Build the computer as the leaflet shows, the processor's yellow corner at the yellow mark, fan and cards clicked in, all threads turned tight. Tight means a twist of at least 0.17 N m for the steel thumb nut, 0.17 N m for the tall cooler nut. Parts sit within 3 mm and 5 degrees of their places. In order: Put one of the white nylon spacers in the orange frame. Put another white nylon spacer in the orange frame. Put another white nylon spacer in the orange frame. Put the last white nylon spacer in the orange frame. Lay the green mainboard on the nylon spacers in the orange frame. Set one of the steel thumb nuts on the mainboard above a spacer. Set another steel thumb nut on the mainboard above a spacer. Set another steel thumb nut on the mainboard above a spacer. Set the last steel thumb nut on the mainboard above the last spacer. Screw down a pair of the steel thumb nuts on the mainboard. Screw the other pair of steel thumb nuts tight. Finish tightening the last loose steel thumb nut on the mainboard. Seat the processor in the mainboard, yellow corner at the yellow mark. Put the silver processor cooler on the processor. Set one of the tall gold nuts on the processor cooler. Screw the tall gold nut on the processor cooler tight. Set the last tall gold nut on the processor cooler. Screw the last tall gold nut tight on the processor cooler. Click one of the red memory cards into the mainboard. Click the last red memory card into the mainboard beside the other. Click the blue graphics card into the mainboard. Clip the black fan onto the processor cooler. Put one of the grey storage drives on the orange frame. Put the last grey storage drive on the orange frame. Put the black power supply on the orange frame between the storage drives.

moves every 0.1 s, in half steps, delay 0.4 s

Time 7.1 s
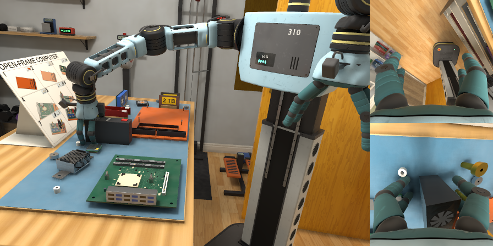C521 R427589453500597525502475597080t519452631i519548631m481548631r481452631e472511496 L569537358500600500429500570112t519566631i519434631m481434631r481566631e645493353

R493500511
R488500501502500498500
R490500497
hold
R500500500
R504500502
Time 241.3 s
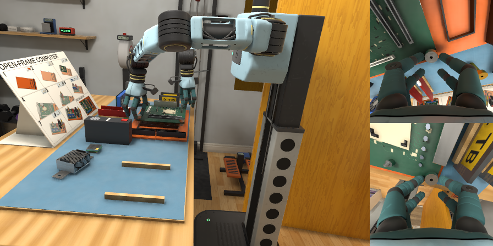C521 R507584545508600503462500592025t519480631i519521631m481521631r481479631e516502614 L454584497492600502473500404026t518521631i519479631m481479631r481521631e495502434

R509498483500624500500t500509496i500485494m500489495r500511495e502510500 L505498518500624500500t500494498i500511497m500508497r500492497
R509498479500644500500 L509498519500644500500t500492497i500514495m500511496r500489496
R504498478500652500500t500510497i500485495m500494498r500506498 L515498517500652500500e502508496
R500498476500654500500i500486495r500503499 L519498515500654500500t500491498i500513496e500508500
R494498478500652500500 L521498513500652500500e502506498
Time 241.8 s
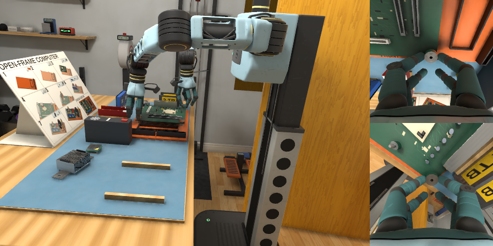C521 R507584546507600505442501582020t519483631i519519631m481514630r481487630e516501614 L454584496491600500495500400022t518519631i519481631m481484631r481516631e495501434

R493498482500636500500 L521498507500634500500e500510500
R493498486500608500500t500507497i500489496m500498499r500502499 L518498503502606500500t500494498i500510497e502508496
R500498494500542500500t500503499i500496499m500499500r500501500 L508498501500542500500t500498499i500503499m500501500r500499500e502504498
R506498502500476500500t500499500i500501500m500501500r500499500 L500498498500476500500t500501500i500499500m500499500r500501500e498500504
R511498509500414500500t500497500i500503500m500503500r500497500 L490500497500414500500t500503500i500497500m500497500r500503500
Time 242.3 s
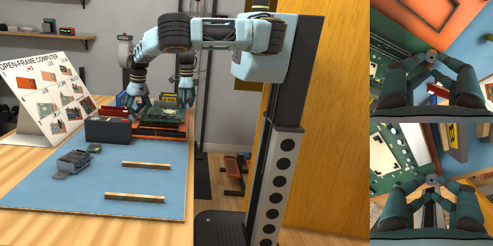C521 R507584542508600497533500594019t519483631i519518631m481507627r481493627e517504615 L456584499495600507416500446019t518518631i519483631m481493627r481507627e495503433

R513498515500376500500t500495500i500505500m500505500r500495500 L485500491500376500500t500504500i500496500m500496500r500504500
R509498519500356500500e491482493 L485500487500356500500e498494506
R506498522500348500500t500498500i500501500m500506501r500494501e489478491 L485498483500348502500t500501500i500499500m500493501r500506501e499490508
R500500522500346500500i500499500m500508502r500493502e489478489 L489498481500346502500m500492502r500508502e498488506
R495498520500348500500t500505500i500495500m500502503r500498503 L492498478500348502500t500495500i500506500m500497503r500503503e498490506
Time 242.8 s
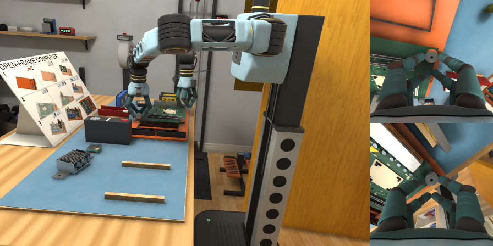C521 R506584540506600494568500573021t519482631i519519631m481507628r481492628e517505615 L457584500499600508401500484021t519519631i519481631m481492628r481508628e495504433

R493500517500366500500i500495500m500501503r500499503 L499498480500366500500m500499503e498494506
R495498512500394500500t500505500i500495500 L501498484500394500500t500495500i500506500r500499502e498496504
R498498504500458500500t500501499i500498499m500501500r500499500 L501498492500458500500t500499499i500504498m500499500r500501500e500500502
R504498496500524500500t500504498i500493498m500496498r500504498 L502498502500524500500t500496498i500509497m500505498r500496498e500500500
R509498487500586500500t500507497i500488496m500491496r500509496 L503498512500586500500t500493497i500513495m500510496r500491496
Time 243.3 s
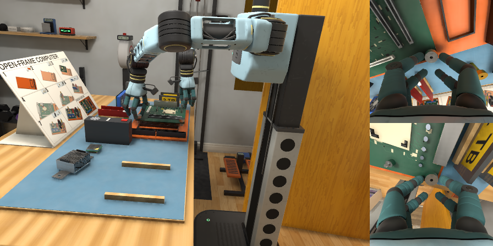C521 R507584545508600503462501592027t519479631i519522631m481516629r481484629e516501614 L454584497491600502474500404025t519521631i519479631m481484629r481516629e495502434

R511498483500624500500t500508497i500487495m500489495r500511495 L505498518500624500500t500495498i500510496m500507497r500494497
R509498479502644500500r500508497 L511498519500644500500t500496499i500508497m500502499r500498499e502506496
R504498476502652500500t500509497i500487495m500495498r500505498 L515498517500652500500t500495499i500509497m500500499r500499500e500508500
R500498476500654500500 L519498515500654500500i500510497m500501500r500499500e502510496
R496498478500652500500t500506499i500491497m500498500r500502500 L521498511502652500500i500508497e502508496
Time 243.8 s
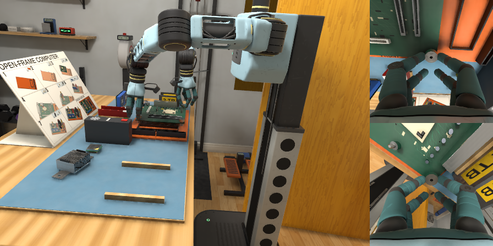C521 R507584546508600505442501582020t519483631i519518631m481512630r481488629e515501614 L454584496491600500496500400019t519518630i519482631m481488629r481512629e495501434

R493498480500636500500t500502500i500497499m500499500r500501500 L521498507502636500500t500498499i500503499m500501500
R493498484500612500500t500499500i500501500m500501500r500499500 L518498503500612500500t500501500i500499500m500498500r500502500
R495498490500572500500t500497500i500503500m500503500r500497500 L514498501500572500500t500503500i500497500m500496500r500504500
Rt500496500i500503500m500504500r500496500 Lt500503500i500497500m500496500r500504500
hold
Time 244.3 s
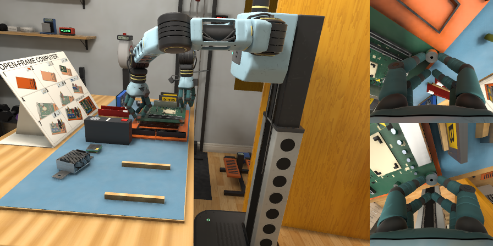C521 R507584542508600496543500590019t518483631i519518631m481507627r481493627e517505615 L456584500496600507411500455019t519518631i519483631m481492628r481508628e495503433

Rt500499500i500501500m500505501r500495501
Rm500507502r500492502 Li500499500m500496501r500504501
Rm500508503r500491503 Lt500499500m500493502r500506502
R504500502500486500500m500507502 L498500498500484502500m500492502r500507502
R508502503502458502500m500505502r500495502 L494500498500456502500t500500501m500494502r500506502
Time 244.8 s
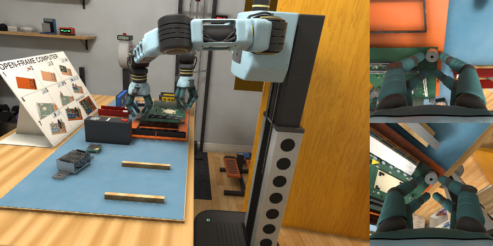C521 R506583540505600492582500558027t518479631i519521631m481510628r481490628e517506615 L459583500501600509400500505026t519522631i519479631m481488628r481512628e495504433

R511502509502420502500m500504501 L488502497500420502500t500501500m500496501
R511502513500386500500e491486493 L485500493500386500500r500503501e498496504
R511500517500362500500e491482493 L483500489502364500500m500498501e498488504
R508498522500352500500r500499500e491480493 L485498485502352500500e498484506
R504498522500348500500e491480493 L487498483500346500500
